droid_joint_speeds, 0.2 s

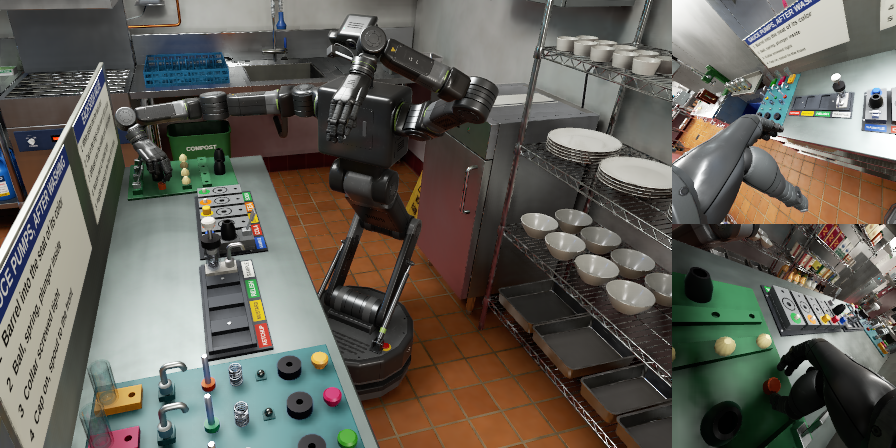R joints 82 62 -77 31 117 -107 -116, 422 -573 956, 0 1 -100, 1 100 1, 35, tips 15 22 124, 24 72 125, 6 72 125, -10 40 66, -22 39 59. L joints 129 43 -83 103 92 -97 60, 438 165 1274, 0 0 -100, -100 0 0, 96, tips 15 12 123, 21 -106 124, 4 -106 125, -13 -107 122, -28 -104 102. Torso joints 306. Base. Camera 1510 761 1705, -75 -43 -50, -50 86 2

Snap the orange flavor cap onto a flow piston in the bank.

[-0.15, -0.10, 0.03, -0.17, 0.01, 0.08, -0.15, 0.64, 0.000, 0.000, 0.000, 0.000, 0.000, 0.000, 0.000, 0.000, 0.000, 0.000, 0.000, 0.000, 0.000, 0.000, 0.000, 0.00, 0.00, 0.00, 0.00, 0.00, 0.00, 0.00, 0.00, 0.000, 0.000, 0.000, 0.000, 0.000, 0.000, 0.000, 0.000, 0.000, 0.000, 0.000, 0.000, 0.000, 0.000, 0.000, 0.000, 0.000, 0.000, 0.00]
